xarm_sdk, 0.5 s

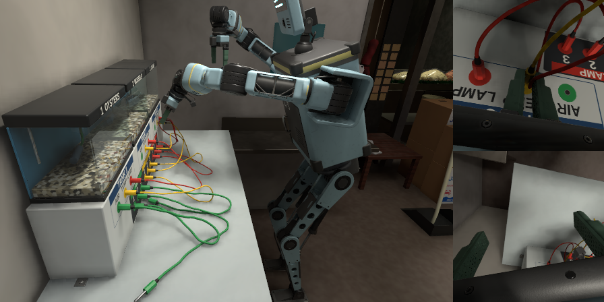R 401 -257 377, -1 0 -100, -41 91 1, 110. L 662 -59 145, 50 1 -87, -1 100 1, 11. Base. Camera 476 1118 545, -8 -90 -42, -100 8 3
right.set_servo_cartesian([400.6, -257.3, 377.1, 179.5, -0.6, -155.8])
right.set_gripper_position(850)
left.set_servo_cartesian([661.8, -59.4, 145.5, 179.3, 29.7, -179.9])
left.set_gripper_position(86)
base.move(0.0, 0.0, 0.0)

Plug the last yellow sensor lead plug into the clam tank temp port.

right.set_servo_cartesian([401.7, -257.4, 376.7, 179.4, -0.6, -155.8])
left.set_servo_cartesian([682.4, -59.2, 144.8, 179.4, 29.9, -179.9])
left.set_gripper_position(2)
base.move(-0.1, -0.1, 0.0)
